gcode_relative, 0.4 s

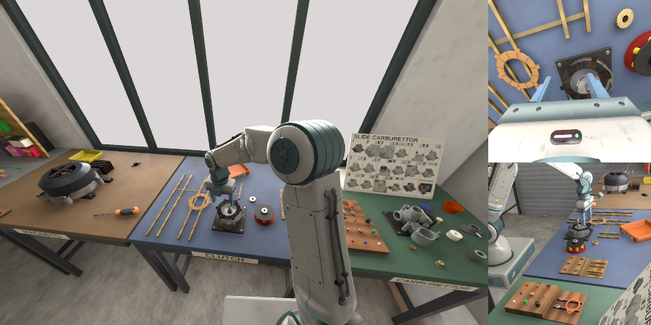R 470 261 67, 0 0 -100, -25 -97 0, 68. Base. Camera 11 153 618, 80 3 -60, 4 -100 0

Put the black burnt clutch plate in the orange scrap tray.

G91 G1 X-1.9 Y5.3 Z-9.7 A-0.1 B0.0 C-16.7 S30.0
